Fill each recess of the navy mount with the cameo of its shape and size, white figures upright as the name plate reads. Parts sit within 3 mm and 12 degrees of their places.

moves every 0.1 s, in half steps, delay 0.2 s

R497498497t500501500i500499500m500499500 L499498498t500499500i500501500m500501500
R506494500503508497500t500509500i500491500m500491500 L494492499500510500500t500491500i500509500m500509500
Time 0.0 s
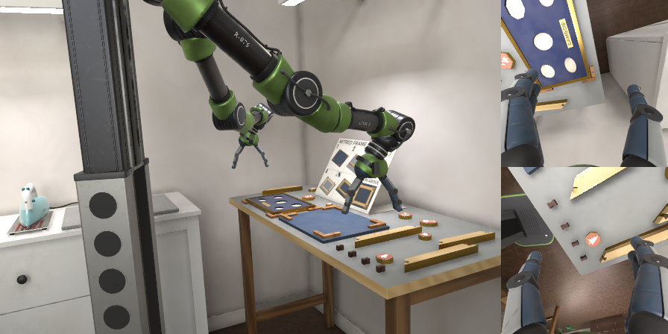C509 R581574516500600500600500505126t500425646i512574647m488574647e525494477 L495564686500600500400500495126t500575645i512426647m488426647e479507607

R520488503505520489500t500512500i500488500m500488500 L488482499500526500500t500488500i500512500m500512500
R531474501508538485500t500511500i500489500m500489500 L479470501500546500500t500489500i500511500m500511500
R534458496507558487500t500510499i500490499m500490499 L470460503500564500500t500489500i500511500m500511500
R529442484508572494500t500511500i500489500m500489500 L464458503500578500500t500489500i500511500m500511500
R518434476506580501500t500511500i500489500m500489500 L462460505502584500500t500489500i500511500m500511500
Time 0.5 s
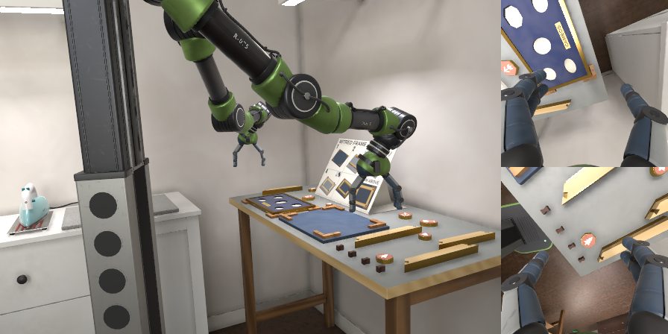C509 R585572517505600502600495493107t500437646i512561647m488561647e524495476 L494562686500600500401500510108t500563646i512438647m488438647e478508605

R506436467504580507500t500512500i500488500m500488500 L462468505502584500500t500489500i500511500m500511500
R495440462501576513500t500511500i500489500m500489500 L464474505502580500500t500489500i500511500m500511500
R491452463499566514500t500511500i500489500m500489500 L468482504502572500500t500489500i500511500m500511500
R492464467497556512500t500511500i500489500m500489500 L472488503502560500500t500489500i500512500m500512500
R496474476498544508500t500505500i500496500m500496500 L479492501502546500500t500489500i500511500m500511500
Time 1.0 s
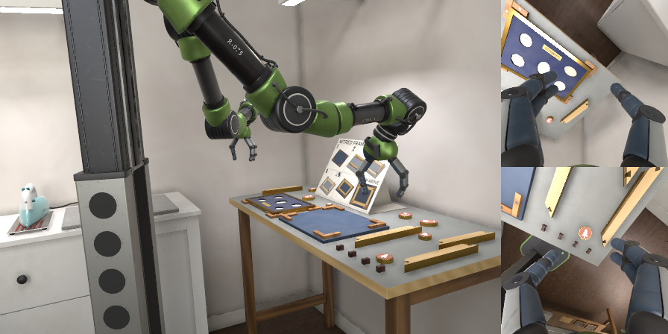C509 R588561512504600502583498444074t500454646i512545647m488545647e520502468 L487556688500600500421500561075t500547646i512455647m488455647e473514597

R498484483499530504500t500517497i500487498m500487498 L485496500500532500500t500491498i500507499m500507499
R499490489500518500500t500504499i500497499m500497499 Lt500497500i500503500m500503500
Rt500516497i500487498m500487498 L494498499500510500500t500491498i500507499m500507499
R499498498500504500500t500495501i500503501m500503501 Lt500482496i500515497m500515497
R499498498i500503501m500503501 Lt500501500i500501500m500501500
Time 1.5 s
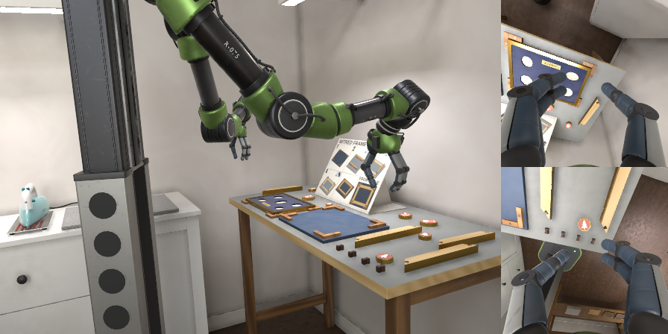C509 R587557508500600500566500425047t500469644i512533646m488533646e518505464 L484555688500600500439500579051t500534645i512466646m488466646e470516593

Li500496501m500496501
hold
hold
hold
R497498497
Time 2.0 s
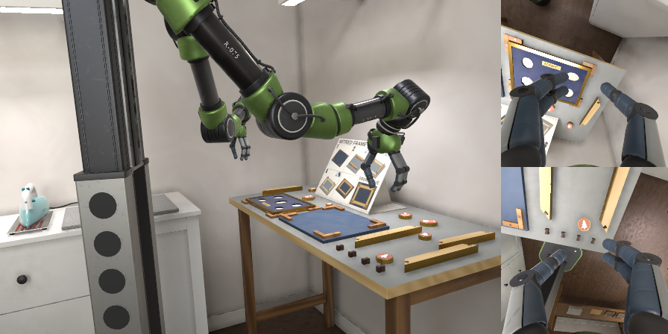C509 R587557508500600500565500424053t500464645i512535647m488535647e518505464 L484555688500600500440500580049t500534645i512468647m488468647e469517593

R495498497 L497496495
hold
hold
R497498497
L497498497
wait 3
R499506498e502506500 L499506498e501508502
R499520498e502520500 L499520498e501522502
R499540498e502538500 L499538498e501540502
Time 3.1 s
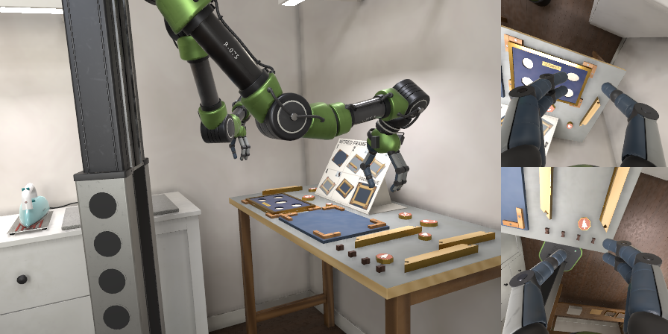C509 R587556508500600500565500424053t500464645i512535647m488535647e517506464 L483554688500600500440500580050t500534645i512467647m488467647e469517593

R499556498e502550500 L499554498e500552500
R499566498e502556500 L498566500e500558500
R499568498e500558500 L498568500e500560500
R497564497e500558500 L497562497e500560500
R497562497e500558500 L497560497e500558500
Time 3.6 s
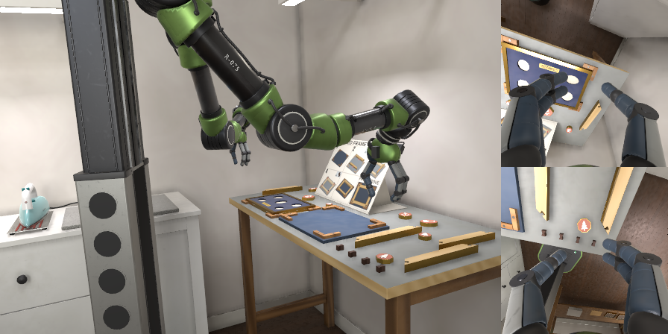C509 R587564508500600500565500424053t500464645i512535647m488535647e517513464 L484562688500600500440500580050t500534645i512467647m488467647e469524593

R497556497e502556500 L497556497e500558500
R499556498e502556500 L499556498e501556502
R499554498e502556500 L499554498e501556502
R498554500e502556500 L499554498e501556502
R498554500e502556500 L499552498e501556502
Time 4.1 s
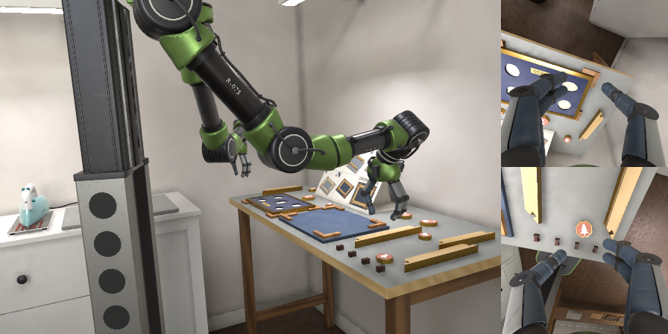C509 R587577508500600500565500424053t500464645i512535647m488535647e517524464 L483575688500600500440500580050t500534645i512467647m488467647e469535592

R498546500e502556500 L499546498e501556502
R499534498e502546500 L499532498e501546504
R499516498
L498504500
hold
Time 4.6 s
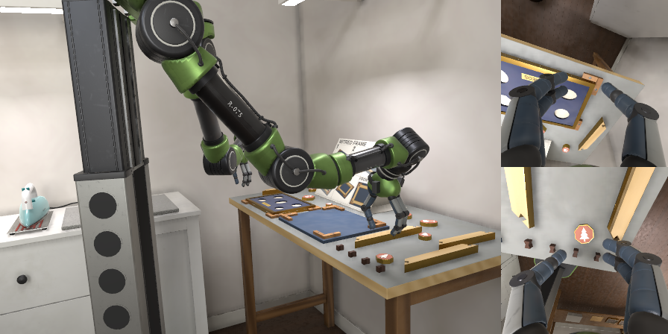C509 R587587508500600500565500424053t500464645i512535647m488535647e517535464 L483585688500600500440500580050t500534645i512467647m488467647e469547593

hold
R497514497
R497524497
R497528497
R499522498
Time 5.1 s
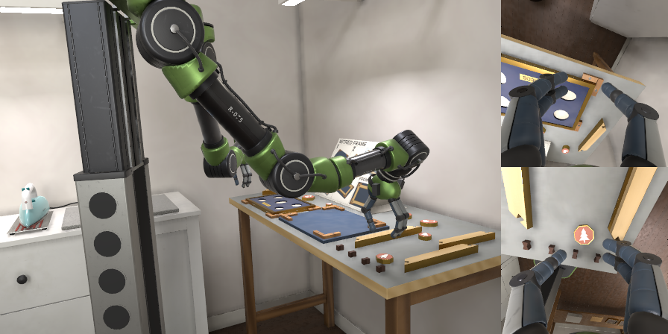C509 R587588508500600500565500424053t500464645i512535647m488535647e517537464 L483586688500600500440500580050t500534645i512467647m488467647e469548593

hold
R498506500
hold
hold
hold
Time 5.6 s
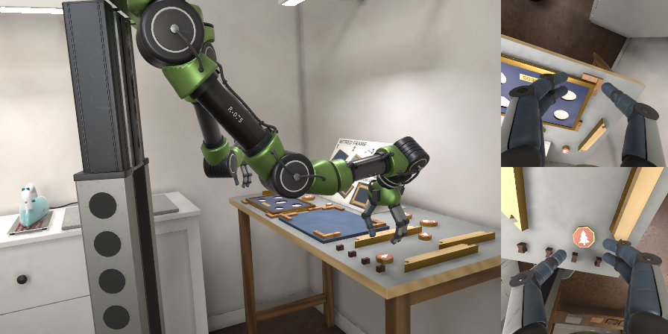C509 R587592508500600500565500424053t500464645i512535647m488535647e517537464 L483586688500600500440500580050t500534645i512467647m488467647e469548593

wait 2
R499526498
R498552500
R498570500
R498568500
R499554498
R497540497
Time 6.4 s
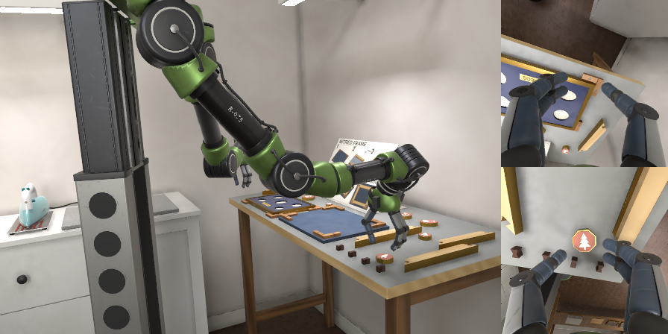C509 R587598508500600500565500424053t500464645i512535647m488535647e518537464 L483586688500600500440500580050t500534645i512467647m488467647e469548593

hold
R497510497
hold
hold
hold
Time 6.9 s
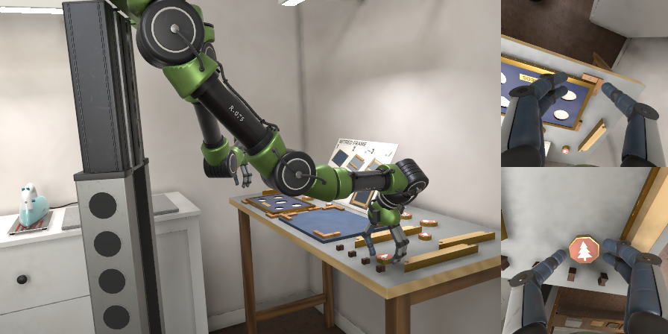C509 R587606508500600500565500424053t500464645i512535647m488535647e518536464 L483586688500600500440500580050t500534645i512467647m488467647e469548593

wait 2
R498500500t500505500i500495500m500495500
R500502500 L498498493
Rt500505500i500495500m500495500 L491496477
Rt500505500i500495500m500495500 L485494455
Rt500505500i500495500m500495500 L476492430
Rt500502500i500495500m500495500 L471494417
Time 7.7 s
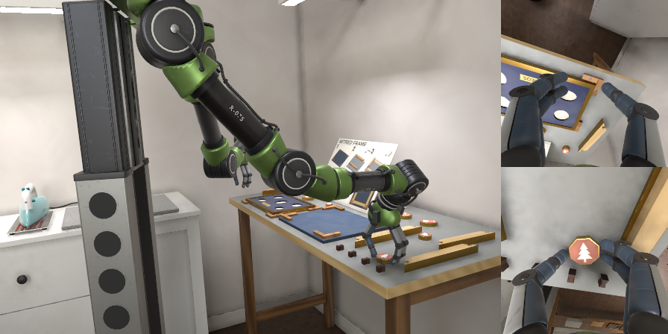C509 R587607508500600500565500424045t500468645i512531647m488531647e519536465 L483586687500600500440500580050t500534645i512467647m488467647e469548592

R497498497t500502499i500498499m500498499 L471498417
Rt500508498i500495498m500495498 L475502428
Rt500513496i500491497m500492497 L481504446
Rt500514496i500490498m500491498 L486504464
Rm500490498
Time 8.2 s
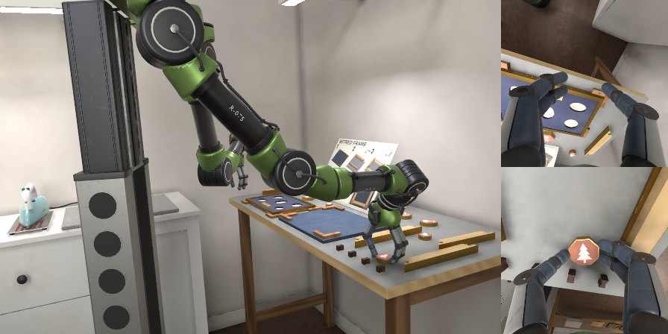C509 R587607508500600500565500424041t500470645i512528646m488528646e519536465 L479585673500600500440500580050t500534645i512467647m488467647e465553580

Rt500512497
Ri500489498
R499496498
R499484498
R496468499
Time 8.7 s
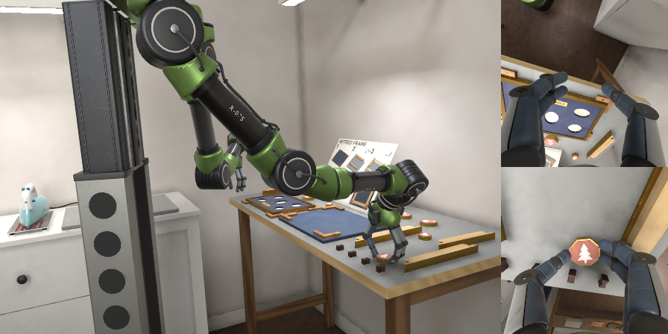C509 R587607508500600500565500424039t500472645i512528647m488528646e519536465 L477586669500600500440500580050t500534645i512467647m488467647e464555575

R491444502500504500500 L499498498
R479428509500510500500
R453422523500524500500
R425426537500540500500
R401436551500554500500
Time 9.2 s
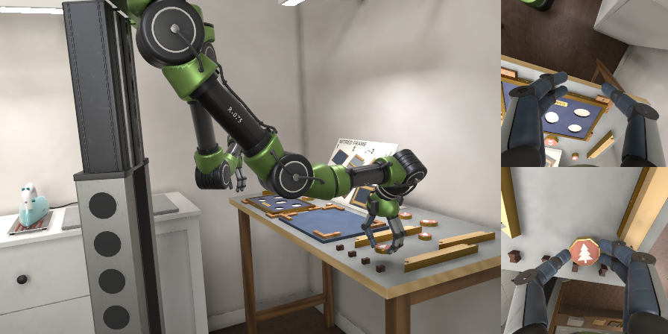C509 R586598509500600500563500423039t500472645i512528647m488528646e517537464 L478586669500600500440500580050t500534645i512467647m488467647e464555575

R384448560500562500500
R375462563500566500500
R372474565502568500500
R377486564502568500500
R384496560502564500500
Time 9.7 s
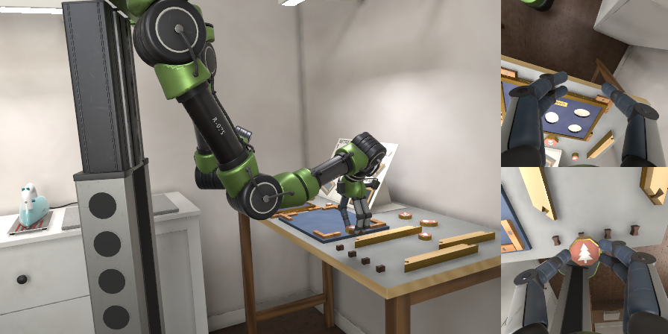C509 R566588520500600499531499405039t500472645i512528647m488528646e499548463 L477586669500600500440500580050t500534645i512467647m488467647e464555575

R401504551502554500500
R418508541502544500500
R441508529502532500500
R460506519502522500500
R477502511
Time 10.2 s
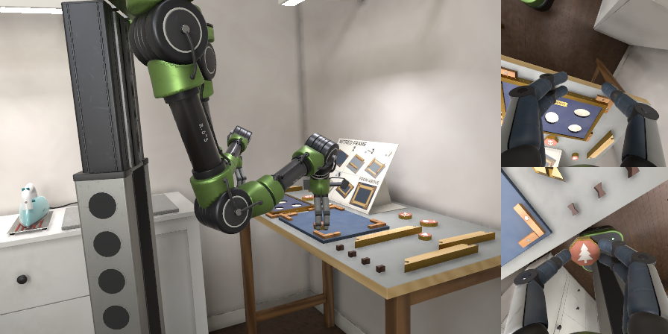C509 R546587530500600500493500400039t500472645i512528647m488528646e482554459 L477586669500600500440500580050t500534645i512467647m488467647e464555575

hold
hold
hold
hold
B502502503
B506508510
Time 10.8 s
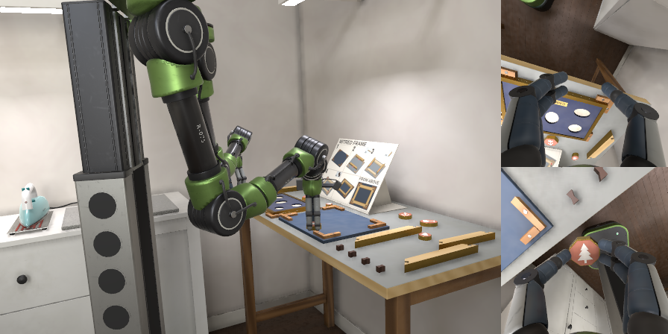C509 R542588532500600500485500401039t500472645i512528647m488528646e478555458 L478586669500600500440500580050t500534645i512467647m488467647e464555575

B513517520
R501500502 B520527531
B526536542
B531543551
B535549558
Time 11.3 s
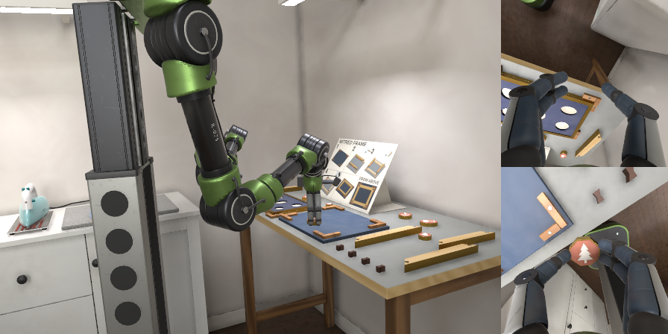C509 R545588547500600501492501400039t500472645i512528647m488528646e485555467 L471585678500600500435500576050t500534645i512467647m488467647e464554583

B537553563
B539556566
B539557566
B539556565
B537553563
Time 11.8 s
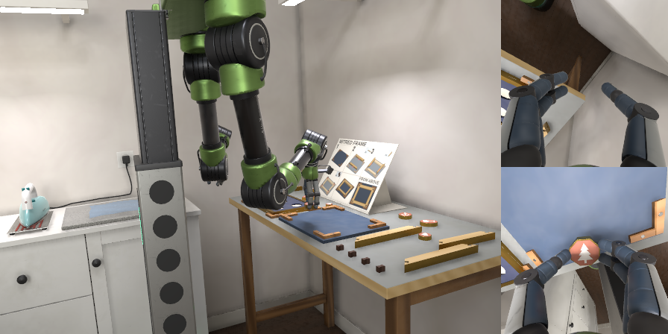C509 R548588598500600500514500401039t500472645i512528647m488528646e506555504 L447586710500600500420500560050t500534645i512467647m488467647e462554613

B535549558
B531543551
B526535542
B519527533
B513518522
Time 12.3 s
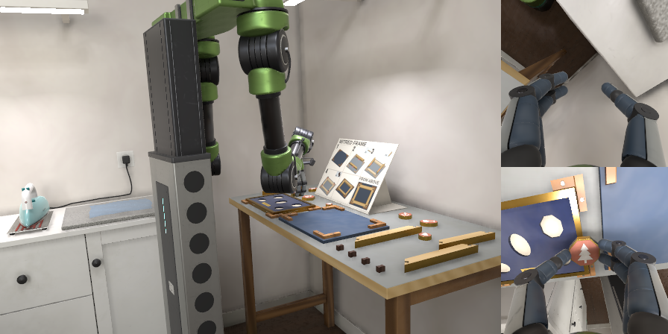C509 R541588645500600500534500406039t500472645i512528647m488528646e519555546 L418586735500600500409500542050t500534645i512467647m488467647e452555643

B506509511
hold
hold
hold
hold
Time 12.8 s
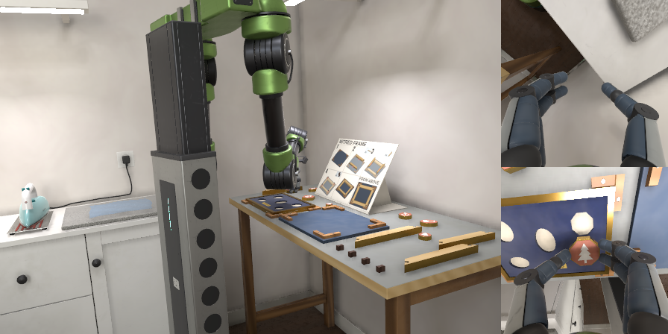C509 R536588656500600500539500408039t500472645i512528647m488528646e521555559 L410586739500600500407500537050t500534645i512467647m488467647e447555652

hold
hold
hold
hold
R502510499
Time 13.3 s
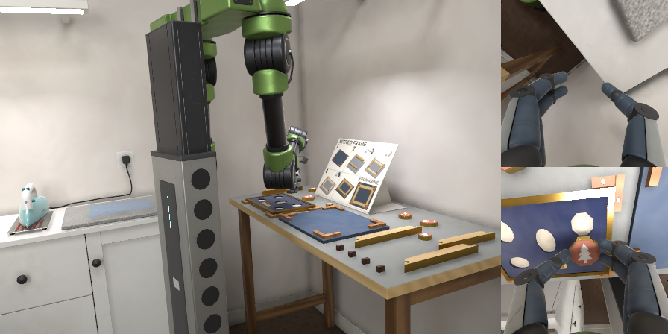C509 R537588657500600500539500408039t500472645i512528647m488528646e521555560 L410586739500600500407500537050t500534645i512467647m488467647e447554653

R503522503500502500500
R504528507
R503522505500502500500
R501512502
hold
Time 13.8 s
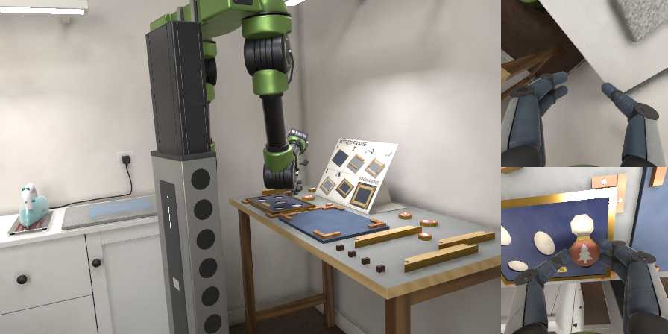C509 R537591657500600500539500408039t500472645i512528647m488528646e521555560 L410586739500600500407500537050t500534645i512467647m488467647e447555652

hold
hold
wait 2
Rt500511498i500489497
hold
hold
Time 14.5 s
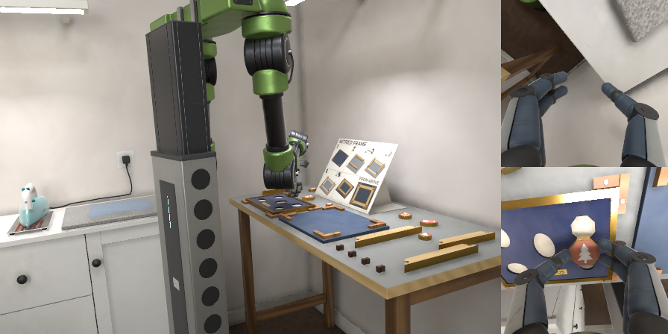C509 R537593658500600500538500408039t500472645i512528647m488528646e521555560 L410586739500600500407500537050t500534645i512467647m488467647e447555652

R514516503
R525534508
R530546512
R524546510
R517538506
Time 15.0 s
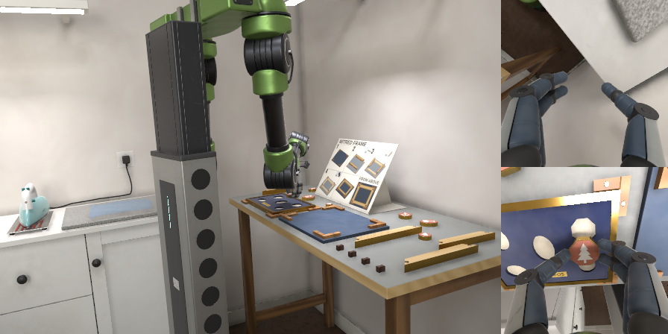C509 R539594658500600500538500408039t500471645i512527646m488527646e521555561 L410586739500600500407500537050t500534645i512467647m488467647e447555652

R508530500
R502522499
R499516496
R499510498
hold
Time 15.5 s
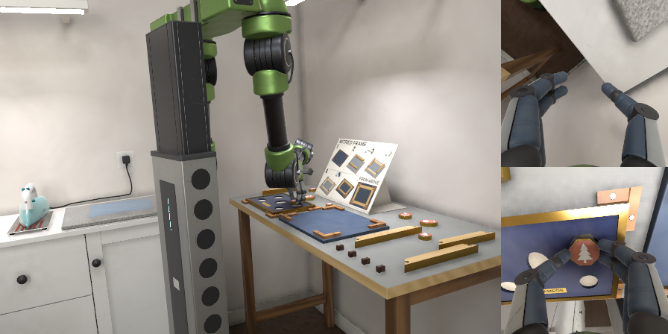C509 R542602660500600500538500408039t500471645i512527646m488527646e522554562 L410586739500600500407500537050t500534645i512467647m488467647e447555652

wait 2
R499502498t500506499i500495499m500495499
Rt500499500i500499500m500499500
Rt500498500i500501500m500502500
R499500498t500497500i500503500m500503500
R499496498t500497500i500504500m500504500
R500490498t500496500i500505500m500505500
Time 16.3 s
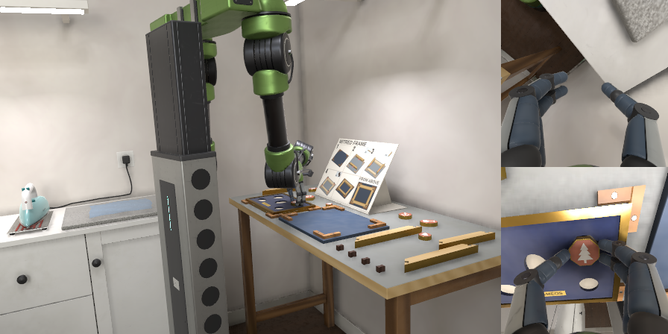C509 R542603660500600500538500408041t500470645i512528646m488528646e522554562 L410586739500600500407500537050t500534645i512467647m488467647e447554652

R500478498t500496500i500505500
R503464495i500503500
R511448482500504500500
R523440467500510500500
R538448448500514500500
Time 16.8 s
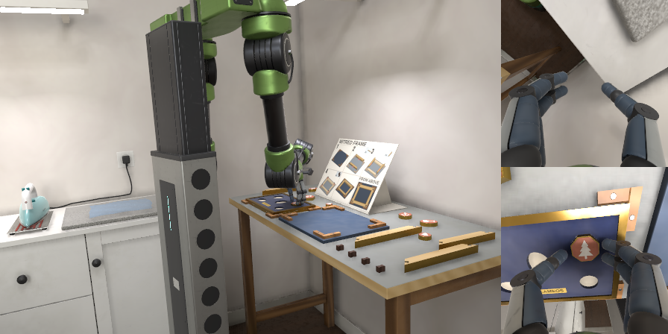C509 R542601660500600500538500408051t500465645i512534646m488533646e522554562 L410586739500600500407500537050t500534645i512467647m488467647e447555652

R550460432500520500500
R565474413500524500500
R575484399500528500500
R583488389500532500500
R586490386498534500500
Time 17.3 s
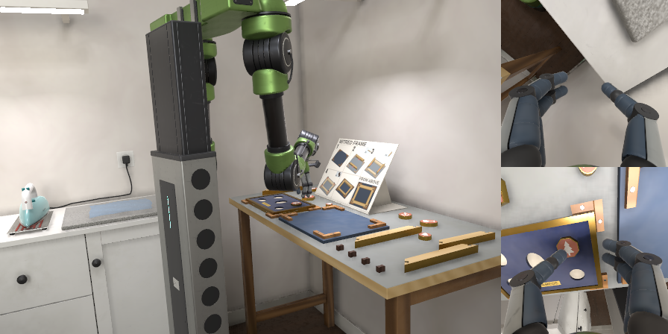C509 R550592651500600500529501404052t500465645i512534646m488534646e522556556 L410586739500600500407500537050t500534645i512467647m488467647e447555652

R589490384498534500500
R589492382498534500500
R589494382498534500500
R587494382498534500500
R589496382499534498500
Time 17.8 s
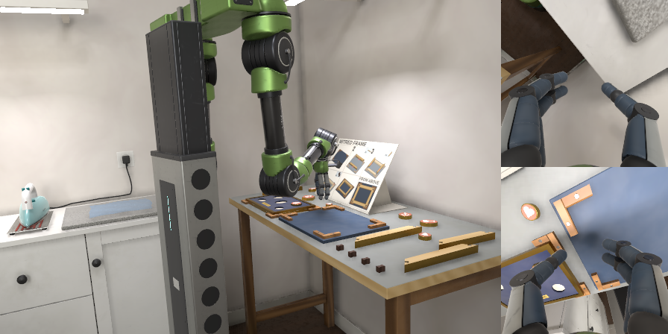C509 R567590629499600501508501400052t500465645i512534646m488534646e519557544 L410586739500600500407500537050t500534645i512467647m488467647e447555653

R589496382499532498500
R589498382499532498500
R589498382498534500500
R590502380498534500500
R592502381498534500500
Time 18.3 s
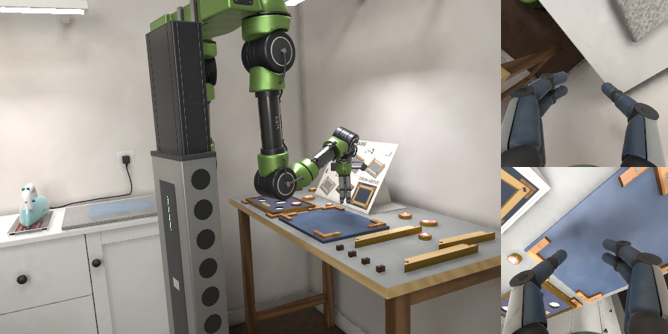C509 R584589607499600501485501401052t500465645i512534646m488534646e515557540 L410586739500600500407500537050t500534645i512467647m488467647e447554653

R590504380498534500500
R589504382498534500500
R589506382499534498500
R591508383499534498500
R591508383499532498500
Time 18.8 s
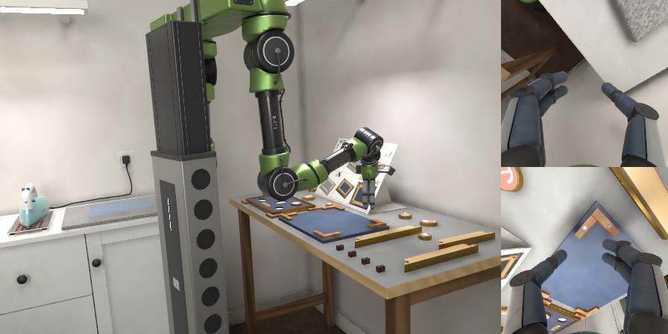C509 R602590584499600501463500407052t500465645i512534646m488534646e518557540 L410586739500600500407500537050t500534645i512467647m488467647e447554653

R591510383498532500500
R586510388498532500500
R580510394498530500500
R568508408498526500500
R556506425499522498500
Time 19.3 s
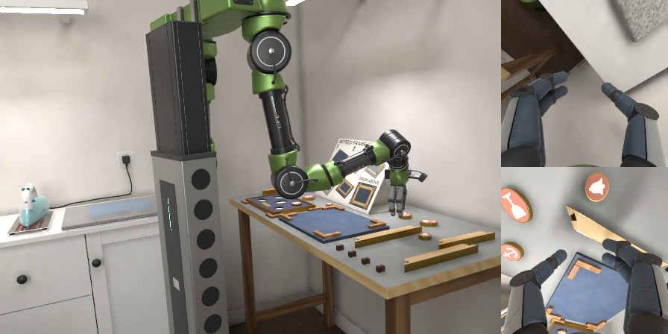C509 R620592562499600501443500418052t500465645i512534646m488534646e527556540 L410586739500600500407500537050t500534645i512467647m488467647e447554653

R540504446499516498500
R526502463
R514500479500506500500
hold
hold
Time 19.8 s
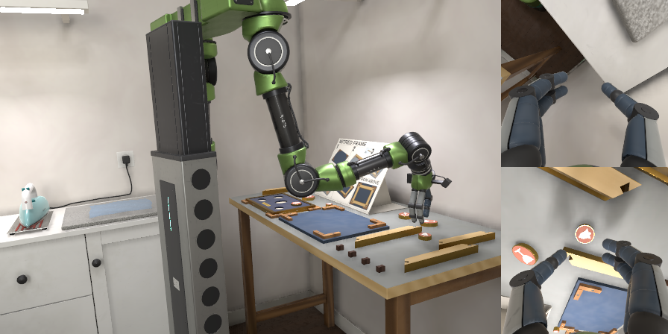C509 R631593548500600500432500427052t500465645i512534646m488534646e535555539 L410586739500600500407500537050t500534645i512467647m488467647e447554653

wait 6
R498500500
hold
hold
R498528500t500501500i500499500m500499500
R498552500500498500500t500505500i500496500m500496500
R498568500t500501500i500499500m500499500
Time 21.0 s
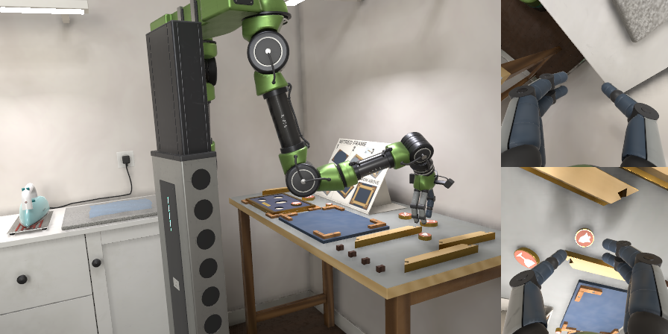C509 R632593547499600500431500428052t500465645i512534646m488534646e536555538 L410586739500600500407500537050t500534645i512467647m488467647e447554653

R498564500t500506499i500495499m500495499
R499552498t500500501i500500501m500500501
R499540498t500505500i500496500m500496500
R499524498t500499501i500500501m500501501
Rt500499500
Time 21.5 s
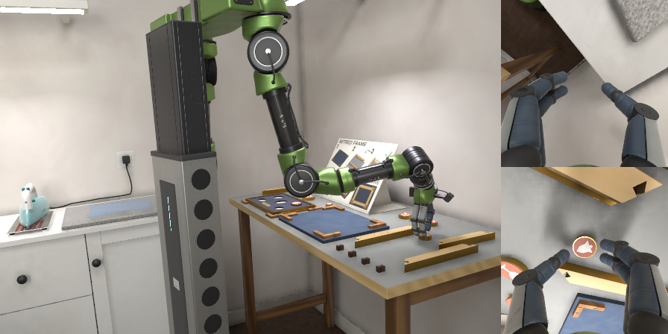C509 R632605547499600500432499427045t500469645i512531646m488531646e534555539 L410586739500600500407500537050t500534645i512467647m488467647e447554653

Ri500501500
hold
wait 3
Rt500505500i500495500m500494500
hold
Rt500505500i500495500
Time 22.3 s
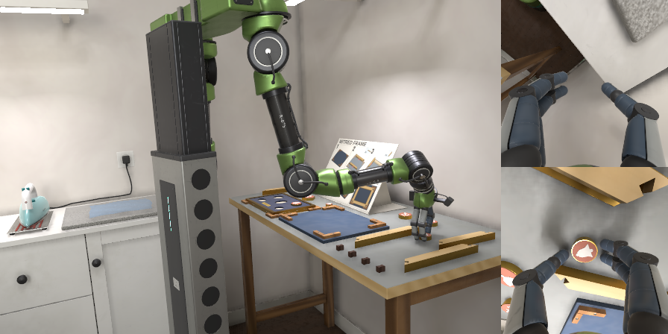C509 R632607547499600500432500427045t500468646i512531647m488531647e534555539 L410586739500600500407500537050t500534645i512467647m488467647e447554653

Rt500505500i500495500m500494500
Rt500505500i500495500m500494500
Rt500501500i500499500m500494500
Rt500503499i500498499m500498499
Rt500508497i500494498m500495498
